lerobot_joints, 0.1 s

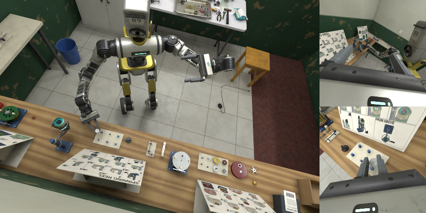R joints -4 35 17 113 -125 63 -19, 480 -353 91, 76 26 -59, 32 -95 0, 23. L joints 83 42 -26 81 -42 89 -21, 414 166 545, -11 -98 -15, -98 8 19, 110. Torso joints 361. Base. Camera 872 -132 1161, -41 19 -89, 22 97 11
{"right_j1.pos": -4.1, "right_j2.pos": 34.7, "right_j3.pos": 16.5, "right_j4.pos": 112.9, "right_j5.pos": -125.1, "right_j6.pos": 62.6, "right_j7.pos": -19.0, "right_grip.pos": 21, "left_j1.pos": 82.6, "left_j2.pos": 42.2, "left_j3.pos": -25.6, "left_j4.pos": 80.8, "left_j5.pos": -42.2, "left_j6.pos": 89.0, "left_j7.pos": -21.4, "left_grip.pos": 100, "t1.pos": 361.0, "forward.pos": 0.0, "left.pos": 0.0, "turn_left.pos": 0.0}

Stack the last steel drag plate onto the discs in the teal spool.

{"right_j1.pos": -5.1, "right_j2.pos": 36.9, "right_j3.pos": 23.3, "right_j4.pos": 118.5, "right_j5.pos": -126.7, "right_j6.pos": 68.2, "right_j7.pos": -10.7, "right_grip.pos": 19, "left_j1.pos": 82.7, "left_j2.pos": 42.2, "left_j3.pos": -25.6, "left_j4.pos": 80.8, "left_j5.pos": -42.2, "left_j6.pos": 89.0, "left_j7.pos": -21.4, "left_grip.pos": 100, "t1.pos": 360.7, "forward.pos": 0.0, "left.pos": 0.0, "turn_left.pos": 0.0}
